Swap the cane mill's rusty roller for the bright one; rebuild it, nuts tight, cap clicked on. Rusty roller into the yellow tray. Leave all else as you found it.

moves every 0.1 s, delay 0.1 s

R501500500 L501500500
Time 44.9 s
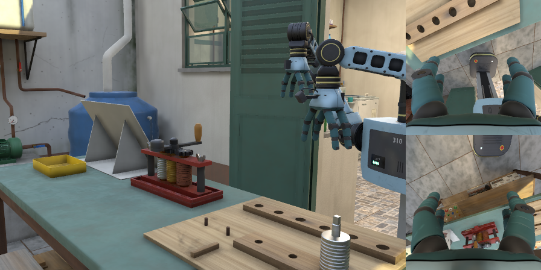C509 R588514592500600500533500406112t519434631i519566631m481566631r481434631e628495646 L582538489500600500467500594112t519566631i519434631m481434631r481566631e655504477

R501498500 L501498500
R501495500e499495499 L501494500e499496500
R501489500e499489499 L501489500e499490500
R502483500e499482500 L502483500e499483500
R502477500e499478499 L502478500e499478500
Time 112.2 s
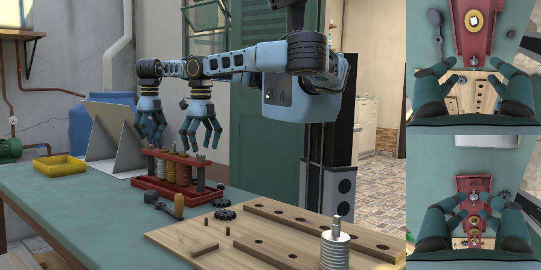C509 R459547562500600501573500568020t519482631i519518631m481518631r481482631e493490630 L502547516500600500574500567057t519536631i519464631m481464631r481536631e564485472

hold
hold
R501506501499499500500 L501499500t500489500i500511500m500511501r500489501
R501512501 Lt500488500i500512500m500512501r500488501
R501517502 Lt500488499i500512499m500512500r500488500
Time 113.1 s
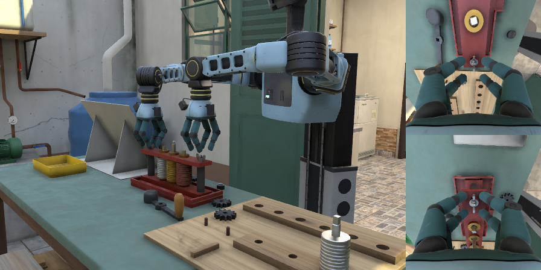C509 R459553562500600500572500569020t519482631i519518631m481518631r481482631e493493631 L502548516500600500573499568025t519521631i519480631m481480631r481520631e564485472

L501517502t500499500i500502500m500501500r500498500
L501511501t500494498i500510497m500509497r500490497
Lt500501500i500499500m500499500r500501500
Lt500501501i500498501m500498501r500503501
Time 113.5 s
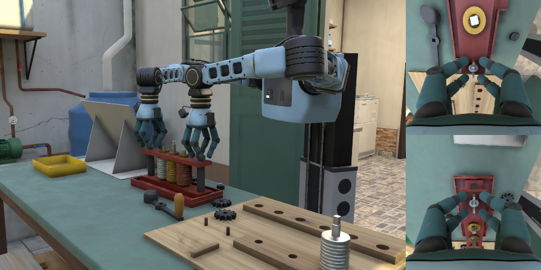C509 R459553562500600500572500569020t519482631i519518631m481518631r481482631e493493631 L502553517501600500572499569014t519516630i519486630m481485630r481514630e563488472

hold
hold
hold
R501500501t500505500i500496501m500496501r500504501 L501500501t500495500i500505500m500505500r500495500
L501501501
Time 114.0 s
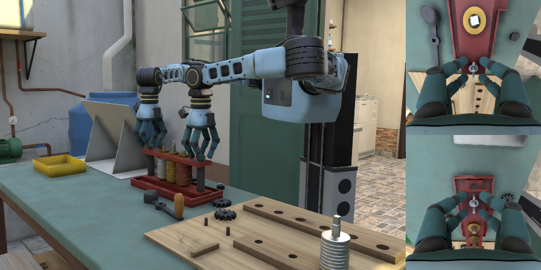C509 R459553562500600500572500569020t519482631i519518631m481518631r481482631e493493631 L502553517500600500572499569020t519518631i519483631m481482631r481518631e563488472

Rt500506500i500495500m500495500r500505500 Lt500495500i500506500m500505500r500495500
R501500501t500506500i500494500m500494500r500506500 Lt500495500i500505500m500505500r500495500
Rt500505500i500494500m500494500r500506500 Lt500495500i500505500m500505500r500495500
Rt500506500i500495500m500495500r500506500 Lt500495500i500505500m500505500r500495500
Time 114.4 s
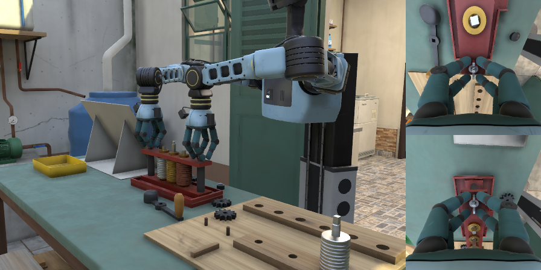C509 R459554562500600500572500569006t519490631i519512631m481512631r481488631e493493631 L502554517500600500572500569006t519511631i519489631m481489631r481511631e563488472

Rt500505500i500494500m500494500r500506500 Lt500495500i500505500m500505500r500495500
Rt500506497i500490496m500490496r500509496 Lt500499500i500501500m500501500
Rt500519488i500470481m500470481r500528482 Lt500486493i500521488m500521489r500480489
R501500501500498500500t500530477i500457462m500457462r500541463 L501500500500499500500t500474482i500538470m500537471r500463471
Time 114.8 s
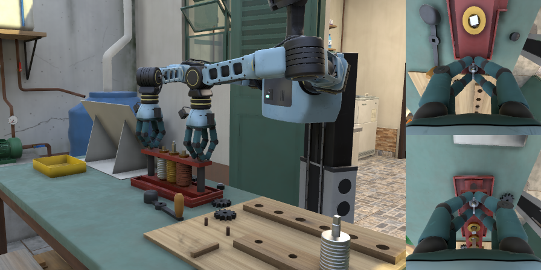C509 R459554562500600500572500569000t519493631i519509632m481509632r481493631e493493631 L502554517500600500572500569001t519508632i519491632m481491632r481508632e563488472

R501499501500490500500t500532474i500455455m500455455r500543456 L501499500500491501500t500467473i500546454m500545455r500456455
R501499501500481500500t500531476m500456456r500543458 L501499500500480501500t500468475i500544456r500457457
R501498501500471500500 L501498501499470500500i500544456m500544457
R501498501500463500500 L501498501500463500500t500469476
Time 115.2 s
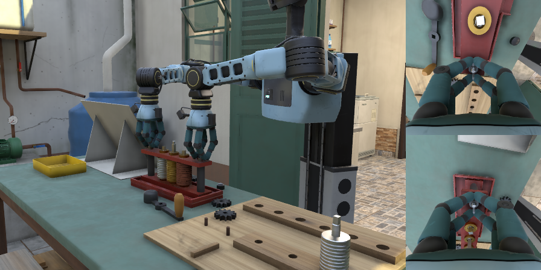C509 R459554562500600500562500579000t519495630i519507631m481507631r481494630e493494631 L502554517500600500561500579000t519506630i519493631m481493630r481506630e563488471

R501498501500452501500 L501498500500452500500
R501498501499442501500 L501498500500442501500e498496502
R500498501499436501500 L501498500500435500500
R500499501499433500500 L501498500500433500500
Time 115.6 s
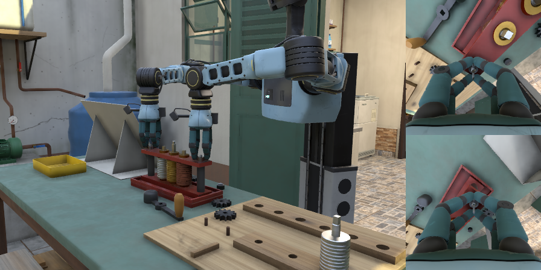C509 R459554562500600500506500600000t519495630i519507631m481507631r481494630e493494631 L502554517500600500506500600000t519506630i519493631m481493630r481506630e563488472

R500499501500433500500 L501498500500432500500
R500499501500432501500 L501498500500432500500e498496502
R500499501499432501500 L501498500500432500500
R500499501499436500500 L501498500499436500500
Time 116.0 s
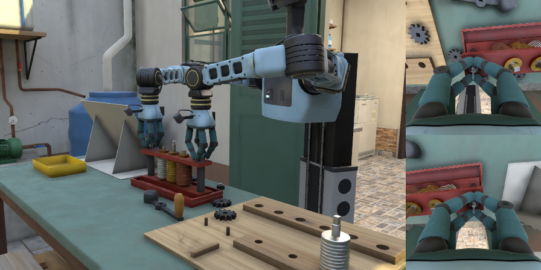C509 R459554562500600500431500572000t519495630i519507631m481507631r481494630e493495631 L502554517500600501430500571000t519506630i519494630m481493630r481506631e563487472

R500499501500456500500 L501499500499456500500
R500499500500478500500 L501499500499478500500
hold
L501499500500499500500
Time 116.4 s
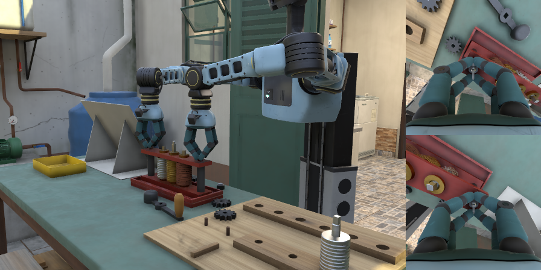C509 R459554562500600500405500530000t519495630i519507631m481507631r481494630e493495631 L502554517500600500405500530000t519506630i519493631m481493630r481506630e562486472

hold
R500499500499496500500t500524484i500462470m500463471r500536471 L501499500500497500500t500475484i500537470m500537470r500464470
R500499500499477500500t500509496i500485493m500485493r500514493 L501499500500479500500t500491496i500515493m500515493r500486493
R500499500499456500500t500499500i500501500m500501500r500499500 L501499500500458500500t500501500i500499500m500499500r500501500e500495501
R500499500500441501500t500497500i500503500m500503500r500497500 L501499500500443500500t500503500i500497500m500497500r500503500
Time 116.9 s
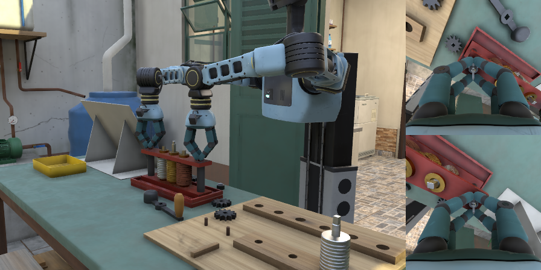C509 R459554562500600500402500522000t519494630i519508631m481507631r481493631e493495631 L502554517500600500403500523000t519507630i519493631m481493631r481507631e562486472

R500498500500439501500i500503499 L501499500500438500500
R501490500500456500500 L501499500500437500500
R501482501500481500500 L501499501500437500500
R501483501500516500500m500501500 L501500501499437500500t500499499
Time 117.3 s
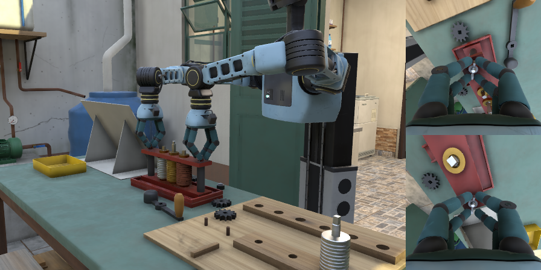C509 R459552562500600500412500453004t519491630i519512631m481510631r481487632e493494631 L502554517500600501417500444005t519511631i519490631m481488631r481509631e563484472

R501490501500544500500e501492498 L501500501499437500500m500502499e497495503
R502497501500561500500t500499500m500501500r500500499 L501500501500437500500
R501499501500566500500t500498501i500500501m500501500r500499500 L501497501500440500500m500502499
R501500501500567500500t500498501 L501489501500458500500t500498500m500503499
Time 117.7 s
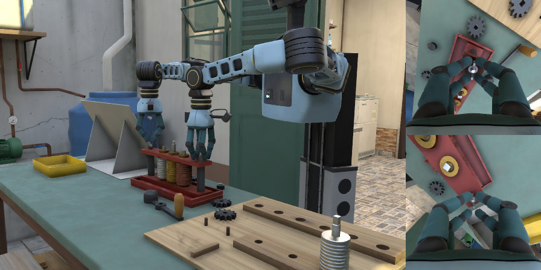C509 R459548562500600500400500492005t519491630i519511630m481511631r481490631e493492631 L502554517500600500470500405005t519511630i519490631m481488631r481510631e562483473

R501499501500568500500t500498501r500498501 L501481501500483500500
R502499501499568500500m500501500 L501483501500517500500t500498499m500503498
R502499501499567500500 L501490500500544500500i500499500m500501499r500501500
R501500501500567500500 L501497501500560500500t500501500i500498500m500499500r500502500e499502500
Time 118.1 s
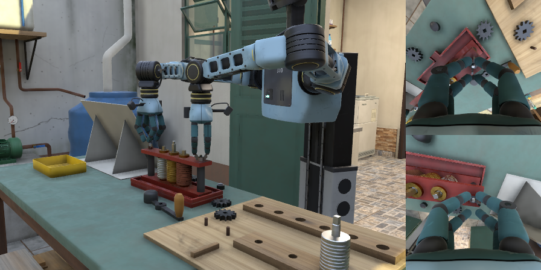C509 R459549562500600500427500568007t519488631i519512631m481511631r481488631e493492631 L502549517500600500499500400003t519509630i519490631m481490630r481510631e563481473

R501500501500567500500 L501499501500566500500t500503501m500498501
R501500501500568500500 L501500501500567500500m500498501
R501499502500568500500 L501499501500568500500t500502501m500498501
R501499502500568500500 L501499501500568500500
